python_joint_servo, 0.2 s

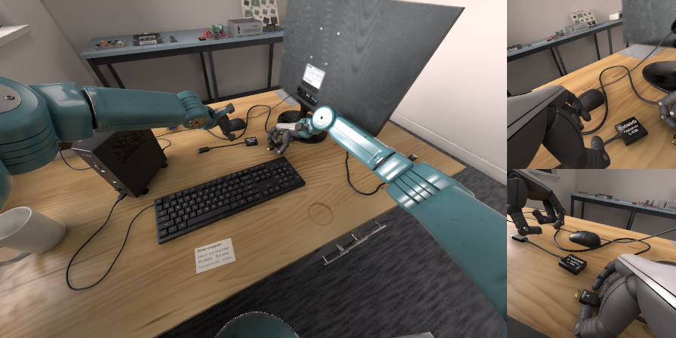R joints 76 28 -54 61 84 -53 8, 699 -128 3, -16 51 -85, 95 31 0, 18, tips 17 24 106, 17 70 108, 6 44 74. L joints 116 12 -122 67 77 -28 89, 732 14 57, 5 -47 -88, -99 -11 0, 18, tips 17 -24 107, 17 -70 108, 7 -43 74. Torso joints 144. Base. Camera 222 -8 441, 65 -7 -75, -10 -99 0
right.servo_j([1.324, 0.486, -0.940, 1.070, 1.459, -0.922, 0.145])
right.gripper.move(0.018)
right.move_thumb(0.017, 0.024, 0.106)
right.move_index(0.017, 0.070, 0.108)
right.move_middle(0.006, 0.044, 0.074)
left.servo_j([2.027, 0.215, -2.131, 1.172, 1.346, -0.489, 1.546])
left.gripper.move(0.018)
left.move_thumb(0.017, -0.024, 0.107)
left.move_index(0.017, -0.070, 0.108)
left.move_middle(0.007, -0.043, 0.074)
torso.move(0.144)
base.move(0.000, 0.000, 0.000)

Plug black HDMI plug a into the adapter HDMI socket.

right.servo_j([1.314, 0.477, -0.939, 1.056, 1.457, -0.912, 0.131])
right.move_thumb(0.017, 0.023, 0.106)
right.move_middle(0.006, 0.044, 0.075)
left.servo_j([2.026, 0.214, -2.131, 1.171, 1.347, -0.489, 1.545])
